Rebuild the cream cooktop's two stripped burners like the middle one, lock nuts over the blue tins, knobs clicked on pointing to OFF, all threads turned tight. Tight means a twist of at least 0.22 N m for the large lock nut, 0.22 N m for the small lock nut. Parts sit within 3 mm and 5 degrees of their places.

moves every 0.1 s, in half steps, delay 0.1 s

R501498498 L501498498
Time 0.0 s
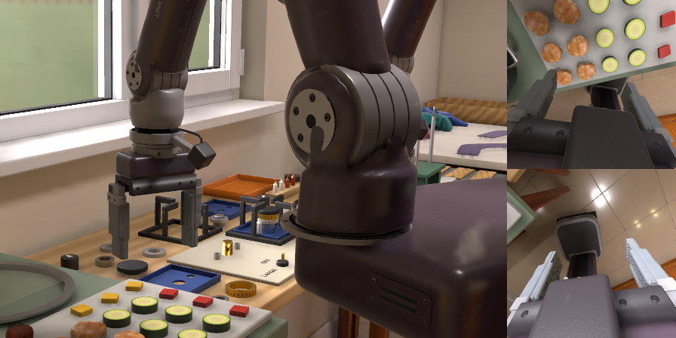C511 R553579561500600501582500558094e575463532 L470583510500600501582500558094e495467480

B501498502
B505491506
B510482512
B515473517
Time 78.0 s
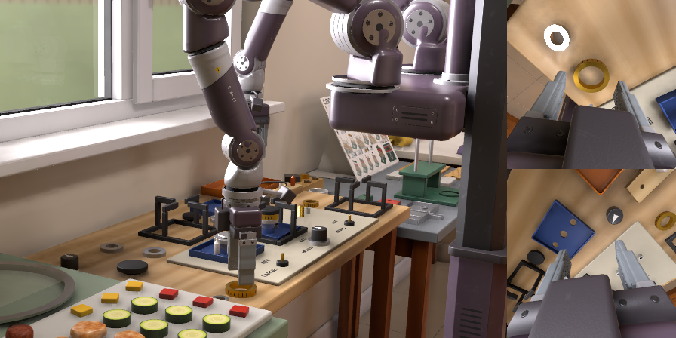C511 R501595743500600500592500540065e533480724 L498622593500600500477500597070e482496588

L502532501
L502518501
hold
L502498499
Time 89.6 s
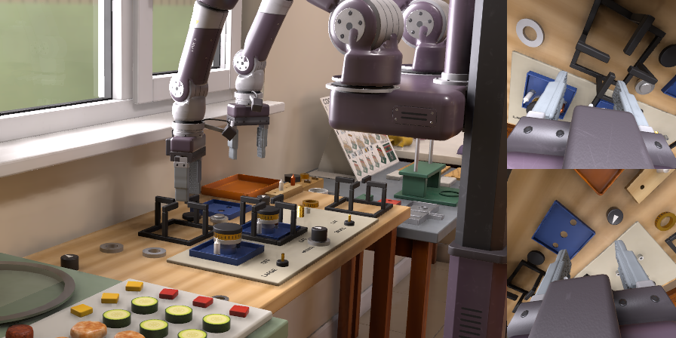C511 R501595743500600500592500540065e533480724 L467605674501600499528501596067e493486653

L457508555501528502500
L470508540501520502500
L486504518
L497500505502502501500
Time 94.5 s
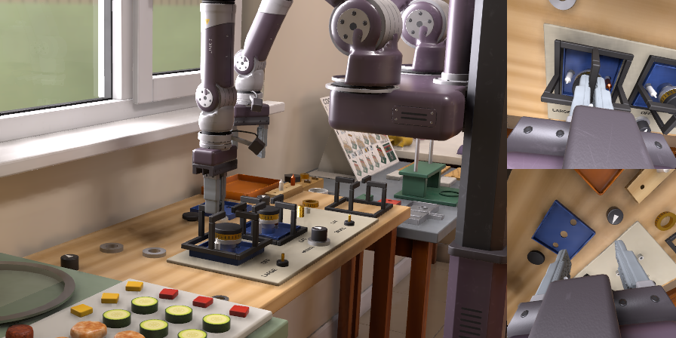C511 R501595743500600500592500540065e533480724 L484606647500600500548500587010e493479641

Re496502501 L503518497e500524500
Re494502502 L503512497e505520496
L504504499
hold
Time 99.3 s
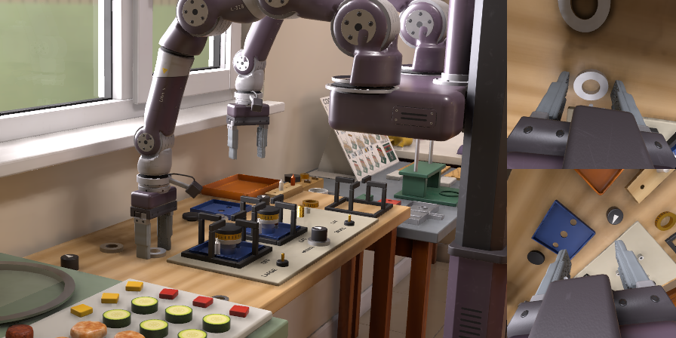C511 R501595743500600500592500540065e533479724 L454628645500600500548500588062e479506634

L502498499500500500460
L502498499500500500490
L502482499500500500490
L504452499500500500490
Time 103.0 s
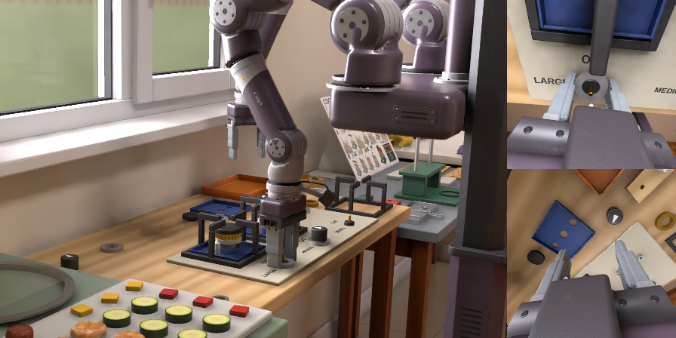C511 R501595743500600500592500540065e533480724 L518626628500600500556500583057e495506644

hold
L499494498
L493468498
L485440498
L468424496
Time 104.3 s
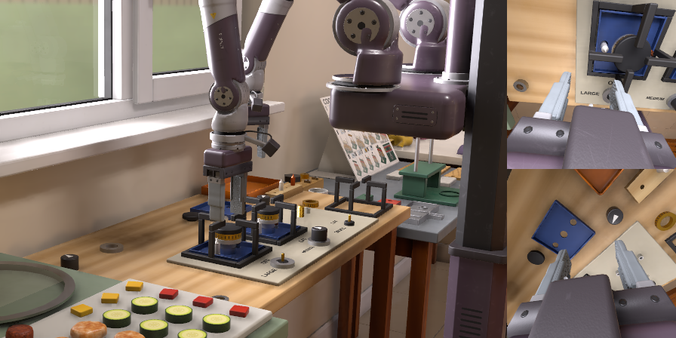C511 R501595743500600500592500540065e533480724 L488602625500600500555500583057e489475625

L398516491501452502500
L400520491499444502500
L400522491499442502500
L400524491499442502500
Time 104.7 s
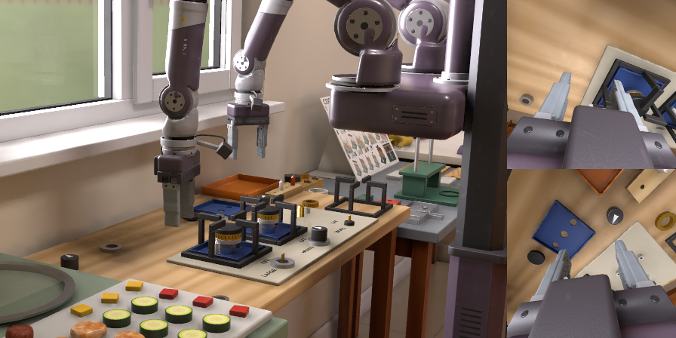C511 R501595743500600500592500540065e533480724 L465605623501600500526500596057e482480620

L400524491499442504500
L400524491500440506500
L400524491498440509500
L400524491497442511500
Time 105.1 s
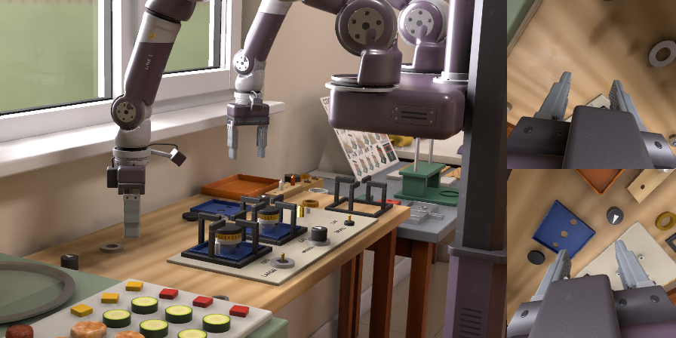C511 R501595743500600500592500540065e533480724 L443611621499600500483500599057e476492617

L402524490495444512500
L412520491495450512500
L430516495494458510500
L460508499497476505500
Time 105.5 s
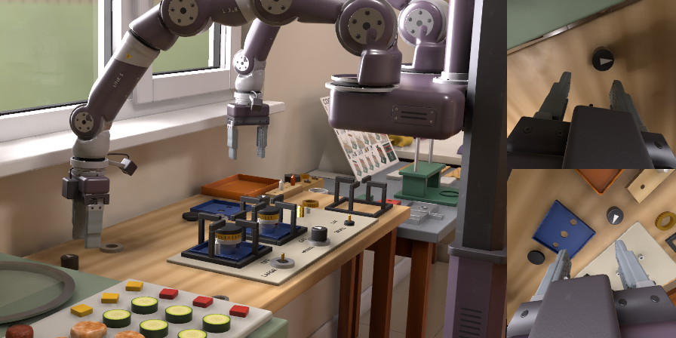C511 R501595743500600500592500540065e533480724 L422616619494600496445500584057e473507616

L488502501499492504500
hold
hold
hold
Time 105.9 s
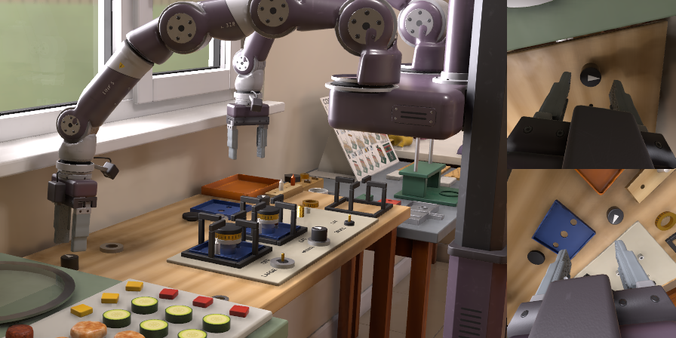C511 R501595743500600500592500540065e533480724 L417617619492599494436500577057e472513616

hold
hold
L504498501
L504498501
hold
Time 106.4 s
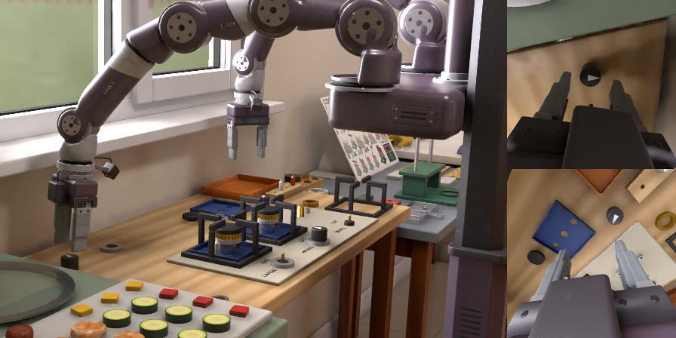C511 R501595743500600500592500540065e533480724 L417617619492599494436500577057e472513616

hold
L501516498
L501534496
L501538496
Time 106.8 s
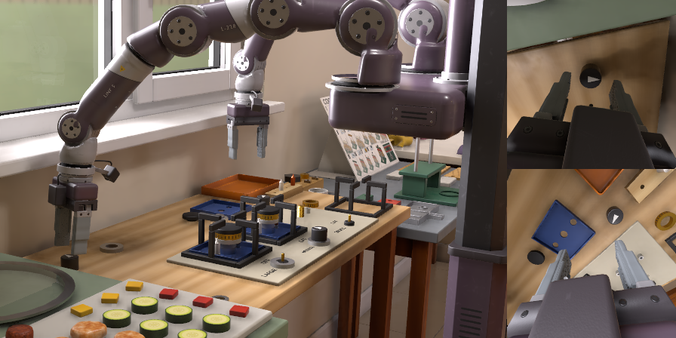C511 R501595743500600500592500540065e533480724 L417620619492599494436500577057e472514616

L499532498500500500500
L502520499
hold
hold
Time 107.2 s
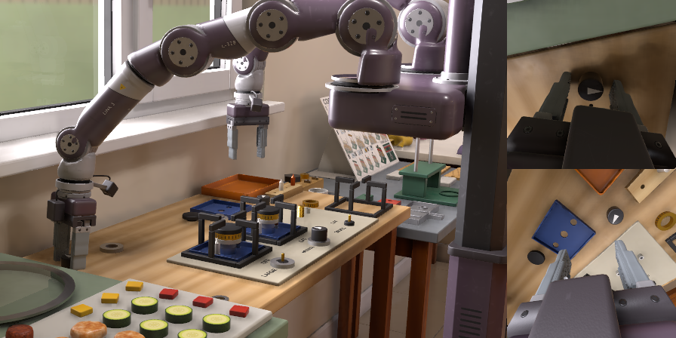C511 R501595743500600500592500540065e533480724 L416626618493600494436500577057e473523616

hold
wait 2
L502498499500500500460
L502498499500500500460
L504496499500500500460
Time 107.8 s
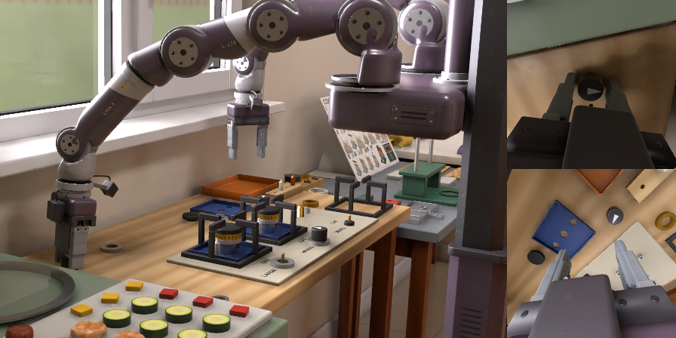C511 R501595743500600500592500540065e533480724 L416626618492600494436500577033e473523616

L504496501500500500490
L506484500500502500490
L511460501500508500490
L528448503500524500500
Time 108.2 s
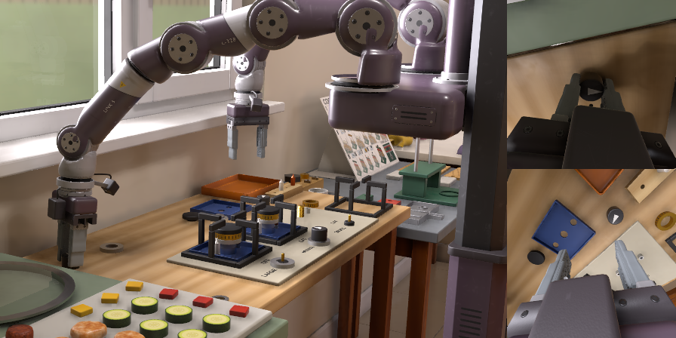C511 R501595743500600500592500540065e533480724 L417624618492600494437500578032e473522616

L557454505500548500500
L577464508500566500500
L581468509499574498500
L585470507499572498500
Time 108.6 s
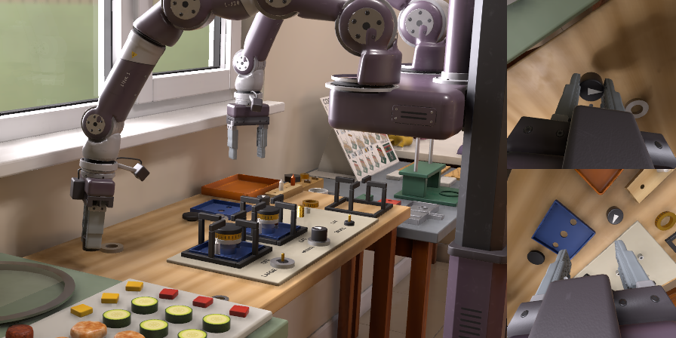C511 R501595743500600500592500540065e533480724 L429615620489599497471500596032e474503616

L590470508501568498500
L596468509501552498500
L600466509499530498500
L605466510499514498500
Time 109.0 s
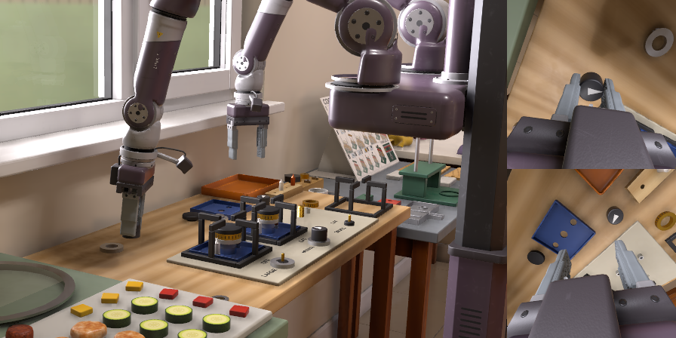C511 R501595743500600500592500540065e533480724 L447609621489599501513500599032e478488616

L607466510499510498500
L605466510499500498500
L605466510499484498500
L602470509499462498500
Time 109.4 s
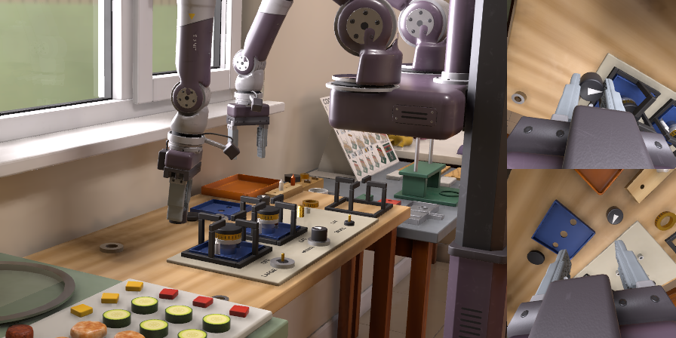C511 R501595743500600500592500540065e533480724 L469602623489599502516500599032e486477619

L598480508499442498500
L596492509500430500500
L598502508500426500500
L602508509500426500500
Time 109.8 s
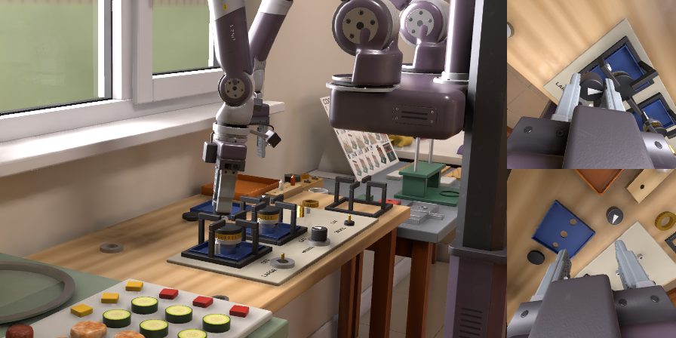C511 R501595743500600500592500540065e533480724 L490599625490599497472500596032e493472626

L604510508500428500500
L593526507500438500500
L572554507502454499500
L553570504501470498500
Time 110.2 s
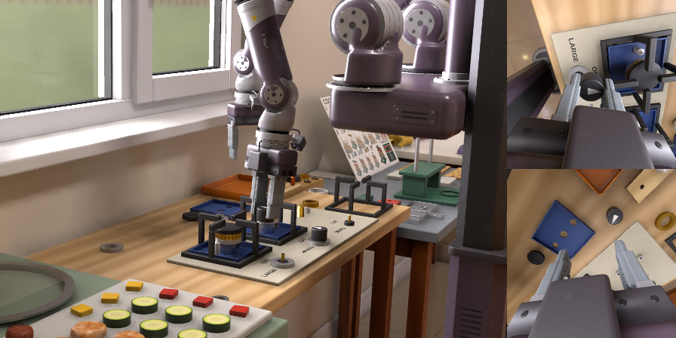C511 R501595743500600500592500540065e533480724 L511604627492599492430500572032e503477639

L540570501501480498500
L527552501502488499500
L515524500
hold
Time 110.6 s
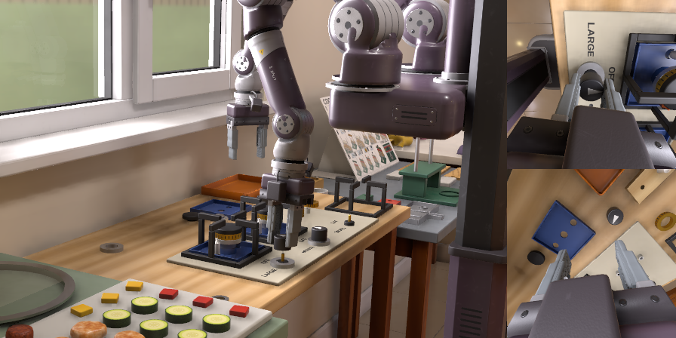C511 R501595743500600500592500540065e533480724 L518617628494599492421500562032e506493647

hold
hold
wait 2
L499498498
hold
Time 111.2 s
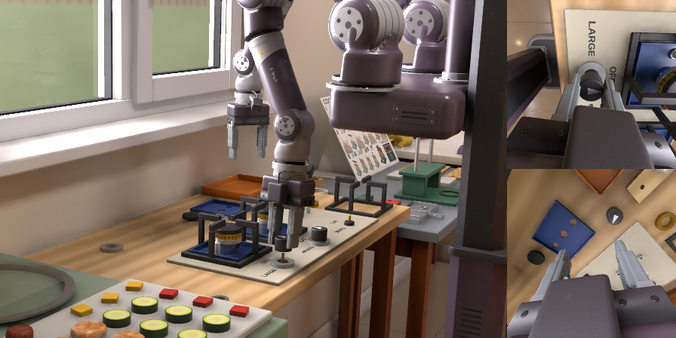C511 R501595743500600500592500540065e533480724 L518617628494599492421500562032e506494647

hold
L500500500
hold
hold
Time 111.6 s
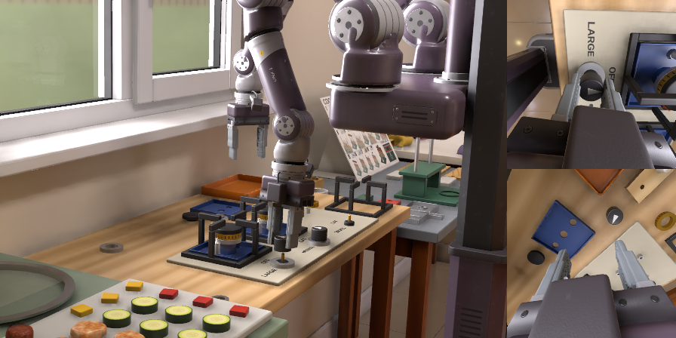C511 R501595743500600500592500540065e533480724 L518617628494599492421500562032e506494647

L502502499500498500500
L502508499
L502514499
L502520499
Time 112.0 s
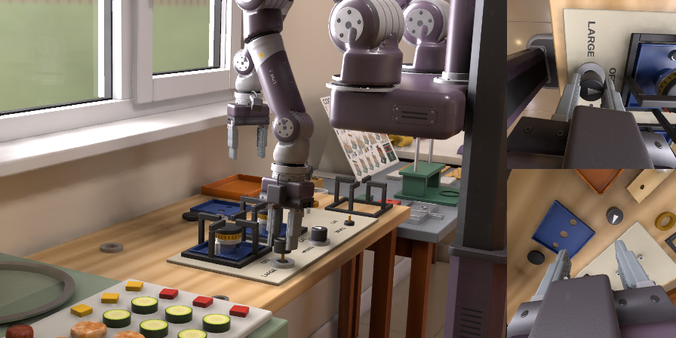C511 R501595743500600500592500540065e533480724 L518618628494599492421500561032e506495647

L502520499
L500516500
L500508500
hold
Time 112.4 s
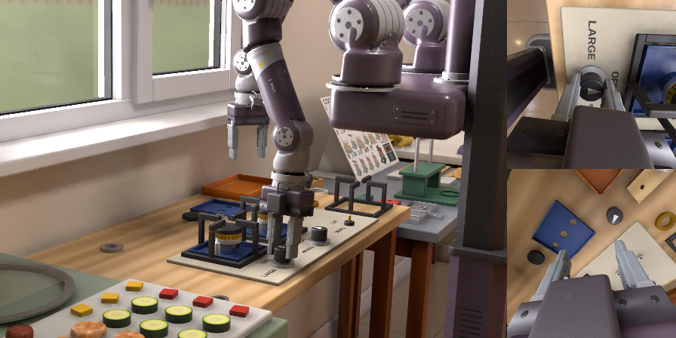C511 R501595743500600500592500540065e533480724 L518622628494599492421501561032e505499647

hold
L500508500
L500514500
L500520500
L500524500
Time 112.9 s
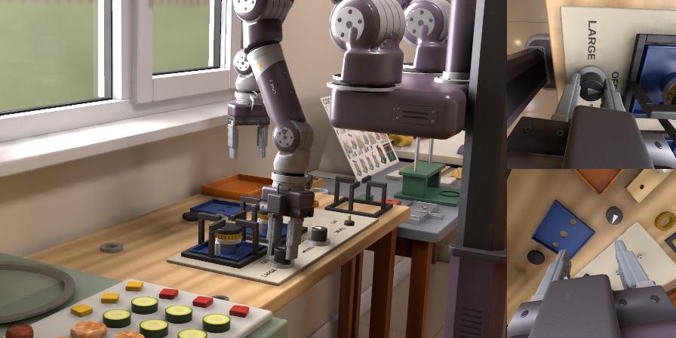C511 R501595743500600500592500540065e533480724 L518622628494599492421500561032e505500647

L501524502
hold
hold
hold
L500510500
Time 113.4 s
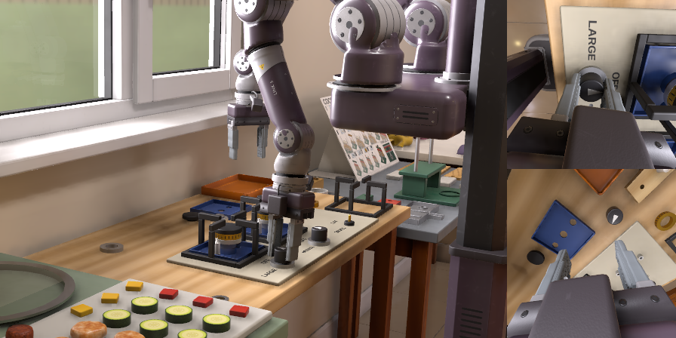C511 R501595743500600500592500540065e533480724 L518623628494599491421500561032e505500648

L500502500
L500498500
L500496500
hold
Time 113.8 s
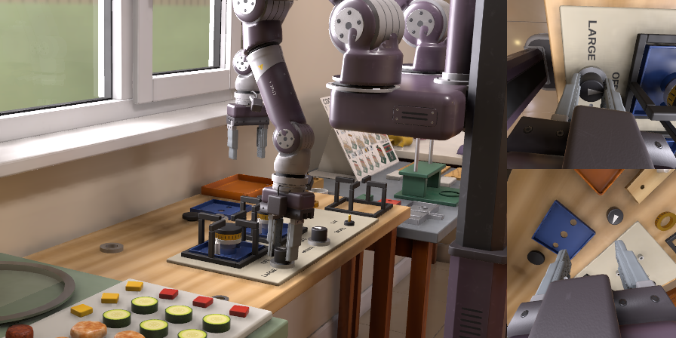C511 R501595743500600500592500540065e533480724 L518623628494599492421500561032e505500647

hold
R502500499500500500460 L501496502500500500513
R502500499500500500460
R502498499500500500460
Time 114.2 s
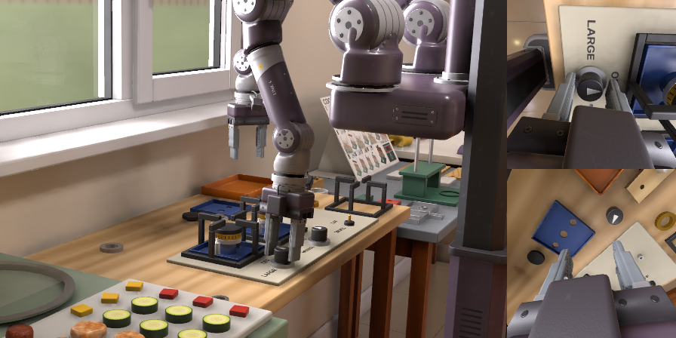C511 R501595743500600500592500540044e533480724 L518623628494599492421500562045e505500647

R501498498500500500488
R501502496500504500500 L501496498
R499518482500524500500 L500478494
R495536468500548500500 L497460488502504499500
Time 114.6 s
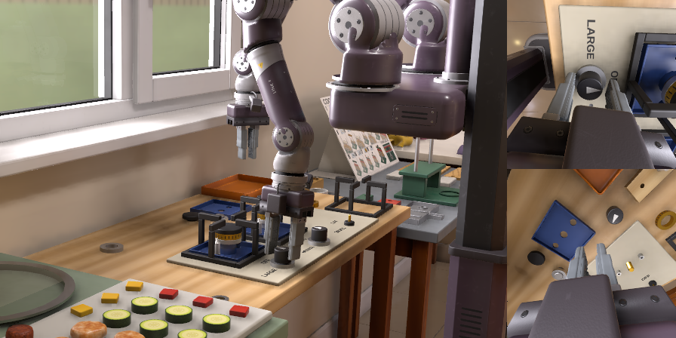C511 R501596743500600500592500539017e533480724 L518622628494599492421500561045e505499647

R495548460502560499500 L483462469505512496500
R496554457502564499500 L470474446508522492500
R494558456501566502500 L461484428508528492500
R492558457501566502500 L457490421508532492500
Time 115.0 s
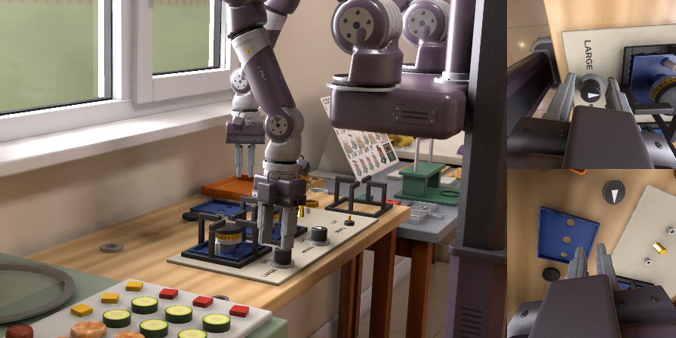C511 R499607735501600500600499493017e529487721 L513615620497600497429500570045e497492634

R496554462501560502500 L454496415505534495500
R500548469500548500500 L455500413501536498500
R500528484500528500500 L455504413500532500500
R501508496501510502500 L453510413498526501500
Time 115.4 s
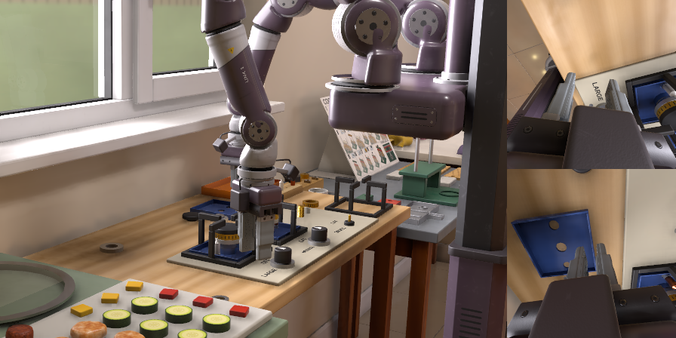C511 R498619727501600500589499455017e525498716 L503614601500600501449499586045e489489602

L453516413498516501500
L452518416
L459518426498502501500
L467518443
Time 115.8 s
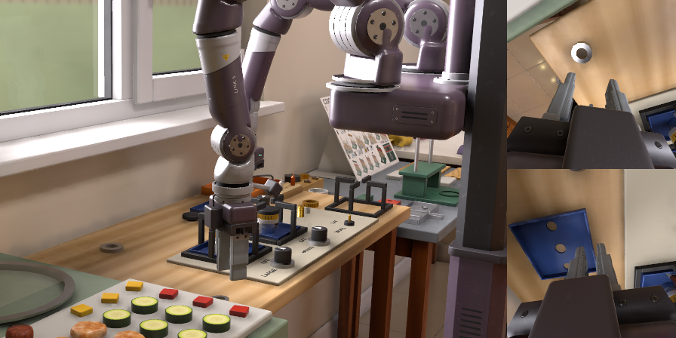C511 R497619727500600500588500453017e525499716 L492618582500600501457499590045e491490583

L481510468
L495502489
hold
hold
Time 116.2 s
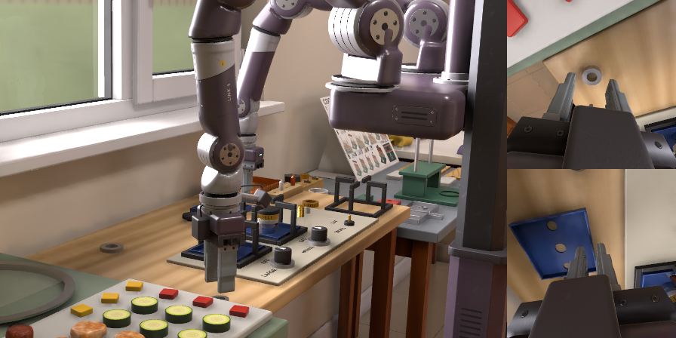C511 R497619727500600500588500453017e525498716 L489620576500600500457500590045e491493577

hold
hold
R502498499 L502498501
hold
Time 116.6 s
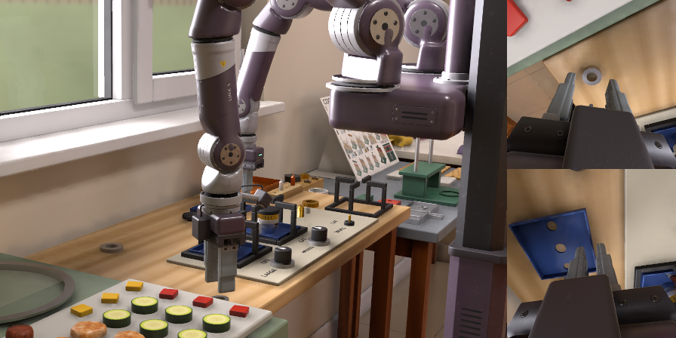C511 R497619727500600500588500453017e525498716 L489620576500600500457500590045e491493577

hold
hold
R502514501 L502498501
R502530501
R504536501
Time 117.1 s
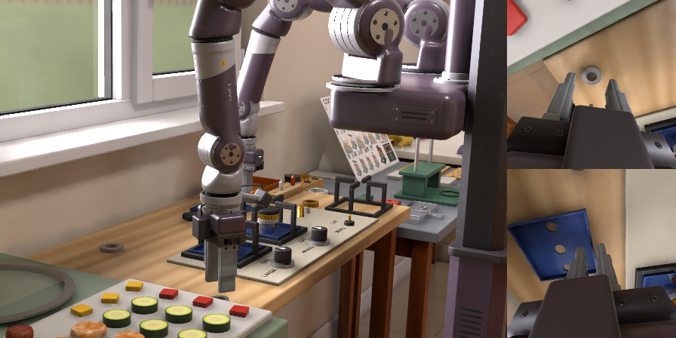C511 R497621727500600500588500453017e524500716 L489620576500600500457500590045e491493577

R502530501
R502518501
hold
R502498499
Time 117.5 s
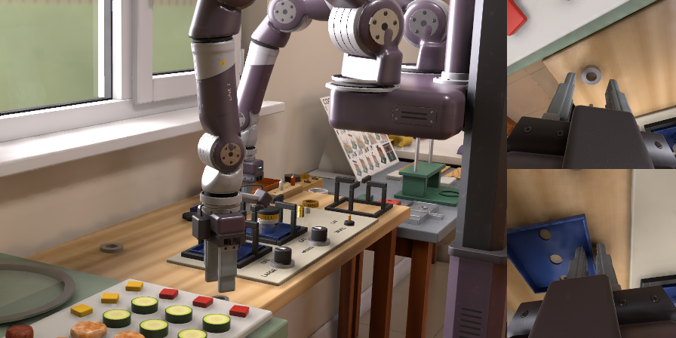C511 R497627727500600500588500453017e524506716 L489620577500600500457500590045e491493577

hold
R502498499500500500483
hold
hold
hold
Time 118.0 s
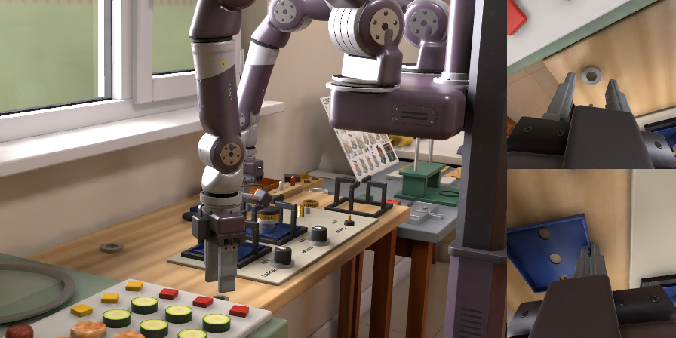C511 R497627727500600500588500453002e524506716 L489620577500600500457500590045e491493577

R504496501
R516482498
R533466493
R559462488
R578466482
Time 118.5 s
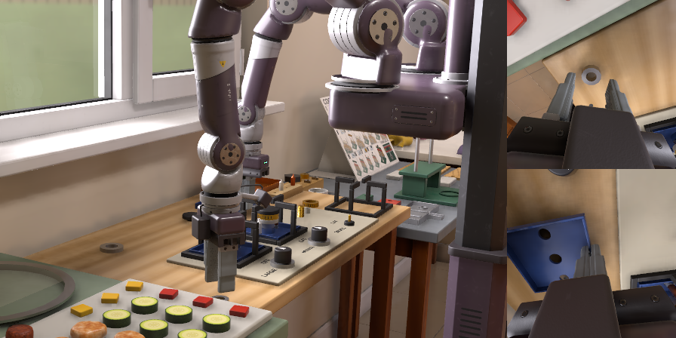C511 R502622725499600500588501453002e525501716 L489620577500600500457500590045e491493577

R588472480499502498500
R592476479499502498500
R594482478
R593486476
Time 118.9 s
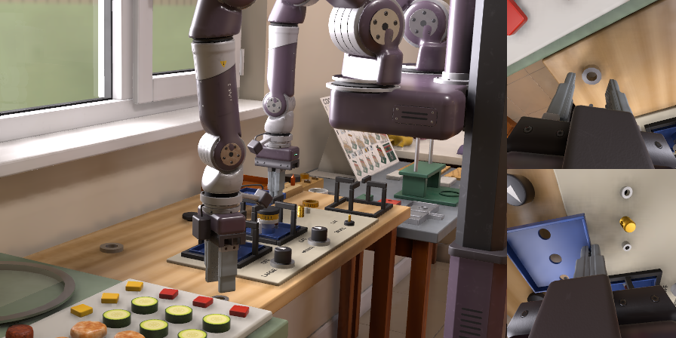C511 R521617721500600500588500453002e529491716 L489620577500600500457500590045e491493577

R593490476500502500500
R590492479
R578500482
R562508485
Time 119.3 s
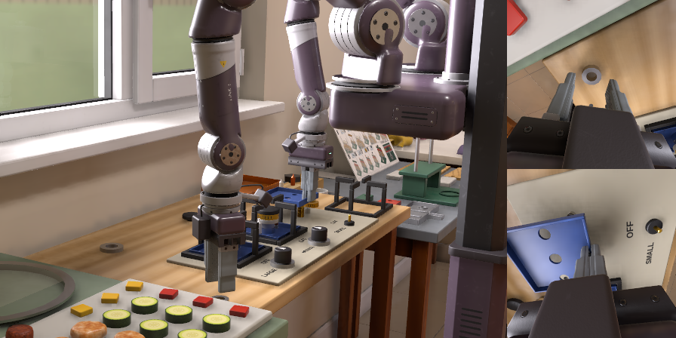C511 R540615715499600500588500452002e533489718 L489620577500600500457500590045e491493577

R537506492
hold
Re483502505
R502500499
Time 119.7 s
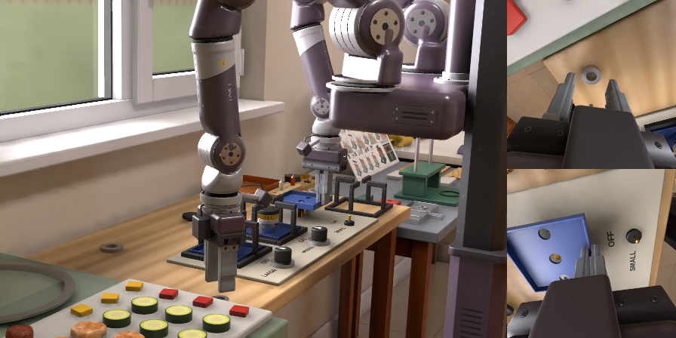C511 R546616714500600500588500452002e534491719 L489620577500600500457500590045e491493577

R502500499
hold
hold
R502500499
R499502498
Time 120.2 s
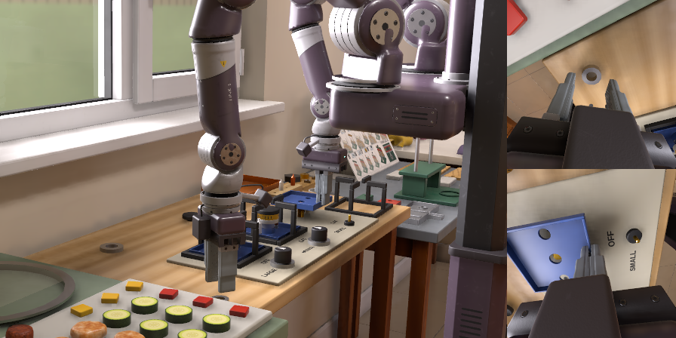C511 R546617714500600500588500452002e533491719 L489620577500600500457500590045e491493577

R499502498
R502504499
R502514499
R502522499
